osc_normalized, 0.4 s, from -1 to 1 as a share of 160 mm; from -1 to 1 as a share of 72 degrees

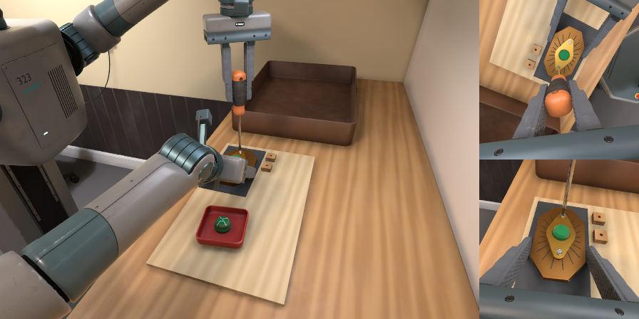R 583 -68 829, 16 76 -63, 98 -20 0, 88. L 595 1 993, -1 0 -100, -93 -36 0, 32. Base. Camera 674 -622 1256, -10 81 -58, 99 11 -2

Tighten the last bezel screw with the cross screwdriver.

[0.000, 0.000, 0.000, 0.000, 0.000, 0.000, -0.21, -0.008, -0.019, 0.001, 0.002, -0.005, 0.665, 1.00, 0.000, 0.000, 0.000]
